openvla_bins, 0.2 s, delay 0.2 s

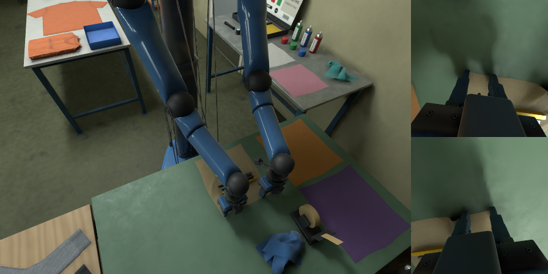R 96 288 843, -2 63 78, -90 32 -28, 38. L 256 231 893, -1 63 78, -90 33 -28, 38. Base. Camera 1007, 2 -63 -78

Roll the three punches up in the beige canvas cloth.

129 128 128 130 129 127 58 127 129 128 128 128 128 63 128 128 128
